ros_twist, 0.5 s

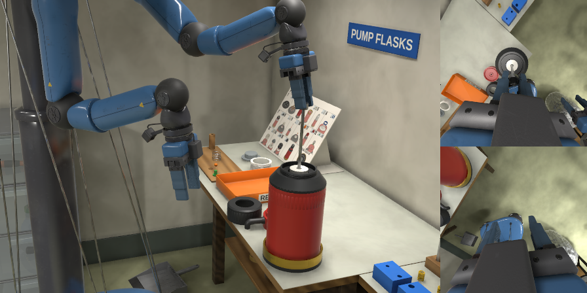R 412 -303 264, 17 -3 -99, -15 -99 0, 60. L 659 -99 436, 22 -12 -97, -50 -87 -1, 22. Base. Camera 679 -1319 735, -18 93 -33, 98 19 2

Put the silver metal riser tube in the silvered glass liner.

right_twist: {linear: {x: 0.000, y: 0.000, z: 0.000}, angular: {x: 0.00, y: 0.00, z: 0.00}}
right_gripper: {position: 0.060}
left_twist: {linear: {x: -0.001, y: 0.000, z: -0.193}, angular: {x: 0.00, y: 0.00, z: 0.00}}
left_gripper: {position: 0.000}
cmd_vel: {linear: {x: 0.000, y: 0.000}, angular: {z: 0.000}}
